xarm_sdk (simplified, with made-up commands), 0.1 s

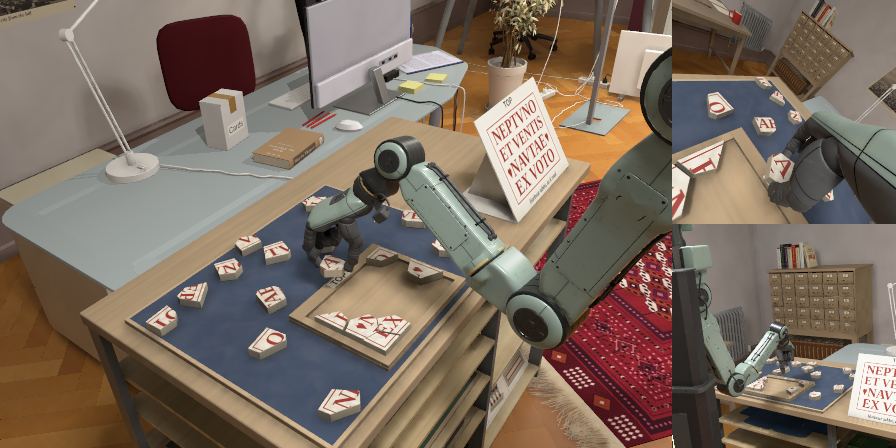R 585 -191 87, 2 0 -100, 100 3 1, 24, tips 19 26 148, 20 86 150, 8 53 76, -13 51 68. Base. Camera 276 681 777, 27 -79 -55, -96 -29 -5
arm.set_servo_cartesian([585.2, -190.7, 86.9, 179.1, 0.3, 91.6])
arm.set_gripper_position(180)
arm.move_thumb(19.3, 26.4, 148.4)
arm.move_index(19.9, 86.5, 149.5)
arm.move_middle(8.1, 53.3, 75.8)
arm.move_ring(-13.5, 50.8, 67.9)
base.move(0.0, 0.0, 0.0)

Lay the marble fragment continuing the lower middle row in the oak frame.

arm.set_servo_cartesian([526.4, -160.2, 83.8, 179.8, 0.0, 98.1])
arm.set_gripper_position(66)
arm.move_thumb(21.5, 44.7, 144.6)
arm.move_index(22.2, 69.4, 145.8)
arm.move_middle(8.1, 53.4, 75.7)
arm.move_ring(-13.4, 50.8, 67.8)
